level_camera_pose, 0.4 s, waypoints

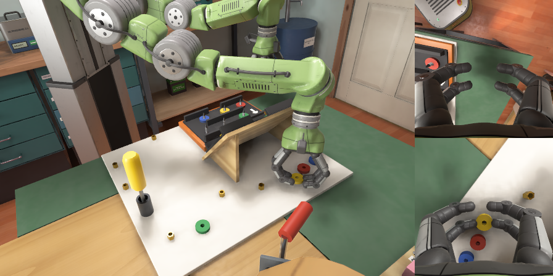R 179 512 495, -10 95 -30, -95 0 32, 17, tips 18 -21 129, 18 12 128, -18 21 130, -18 -20 130. L 174 435 950, 0 100 0, 75 0 66, 39, tips 18 28 131, 18 -28 131, -18 -28 131, -18 28 131. Base. Camera 529, -4 59 81, 100 7 0
R545628374490595470405500532017t500500500i500500500m500500500r500500500 L543609488500600500575500566039t500500500i500500500m500500500r500500500 B500500500

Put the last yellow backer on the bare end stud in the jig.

R541599373492595470403499525017t500499500m500493498r500507497 Lr500501500
